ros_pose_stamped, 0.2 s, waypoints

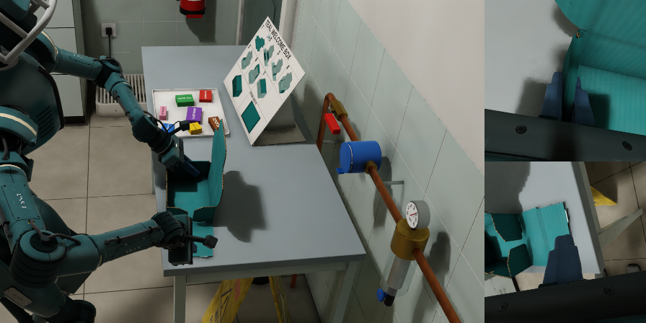R 467 -264 856, 35 48 -81, -6 -85 -53, 0. L 515 105 809, 69 -5 -72, -7 -100 1, 8. Base. Camera 331 -1325 1948, 18 78 -60, 98 -17 7
right_pose: {position: {x: 0.4668, y: -0.2641, z: 0.8561}, orientation: {x: -0.947, y: 0.077, z: -0.162, w: 0.265}}
right_gripper: {position: 0.0000}
left_pose: {position: {x: 0.5148, y: 0.1047, z: 0.8091}, orientation: {x: 0.927, y: -0.031, z: 0.374, w: 0.016}}
left_gripper: {position: 0.0083}
base: {forward: 0.0000, left: 0.0000, turn_left: 0.000}

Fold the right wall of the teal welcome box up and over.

right_pose: {position: {x: 0.4723, y: -0.2605, z: 0.8474}, orientation: {x: -0.948, y: 0.077, z: -0.161, w: 0.265}}
left_pose: {position: {x: 0.5147, y: 0.1075, z: 0.7989}, orientation: {x: 0.924, y: -0.023, z: 0.379, w: 0.036}}
left_gripper: {position: 0.0000}
base: {forward: 0.0000, left: -0.0001, turn_left: 0.000}
